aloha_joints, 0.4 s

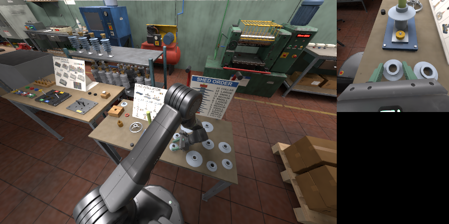R joints 105 66 75 38 72 33, 18 -448 23, 67 23 -71, 32 -95 0, 52. Torso joints 459. Base. Head -62 45. Camera -134 -75 763, 33 -63 -71, -89 -46 0
[1.839, 1.154, 1.309, 0.658, 1.260, 0.575, 0.48, 0.459, 0.000, 0.000, 0.000, -1.089, 0.784]

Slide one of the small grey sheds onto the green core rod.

[1.838, 1.153, 1.309, 0.658, 1.260, 0.575, 0.25, 0.459, 0.000, 0.000, 0.000, -1.088, 0.784]
